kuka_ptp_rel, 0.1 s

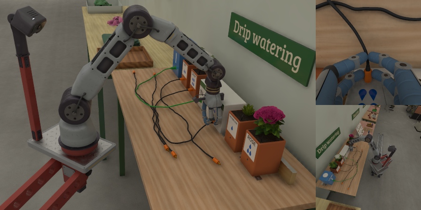R joints 51 31 97 1 49 -99, 681 -453 53, 4 -4 -100, 68 74 0, 0, tips 19 -8 144, 18 7 145, -18 13 146, -18 -15 146. Torso joints 329. Base. Camera -491 -859 777, 76 45 -47, 52 -85 4

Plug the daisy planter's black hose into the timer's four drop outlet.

GRIP(31.2)
SET_thumb({thumb_x -0.9, thumb_y -3.0, thumb_z 0.2})
SET_index({index_x 0.0, index_y -1.3, index_z 0.4})
SET_middle({middle_x 0.0, middle_y 2.6, middle_z -0.4})
SET_ring({ring_x 0.0, ring_y -1.0, ring_z -0.1})
